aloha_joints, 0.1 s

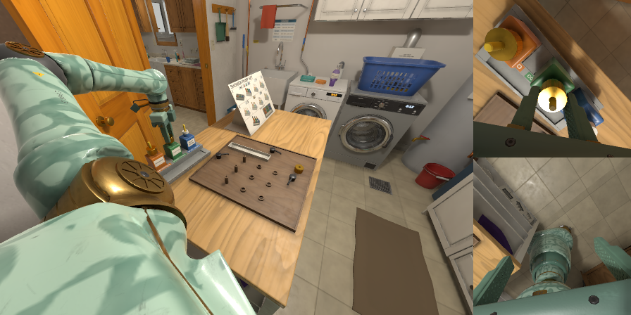R joints 128 32 -99 106 151 -110 108, 432 -115 260, 0 0 -100, 0 -100 0, 110. L joints 47 118 -65 85 139 -85 138, 224 700 137, -1 1 -100, 57 82 0, 35. Torso joints 302. Base. Head 55 39. Camera 129 70 489, 45 63 -63, 82 -57 0
[0.827, 2.063, -1.129, 1.483, 2.421, -1.487, 2.415, 0.32, 2.236, 0.555, -1.723, 1.855, 2.638, -1.915, 1.884, 1.00, 0.302, 0.000, 0.000, 0.000, 0.959, 0.683]

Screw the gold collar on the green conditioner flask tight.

[0.828, 2.063, -1.131, 1.486, 2.420, -1.485, 2.414, 0.30, 2.235, 0.555, -1.723, 1.855, 2.638, -1.915, 1.883, 1.00, 0.302, 0.000, 0.000, 0.000, 0.959, 0.683]
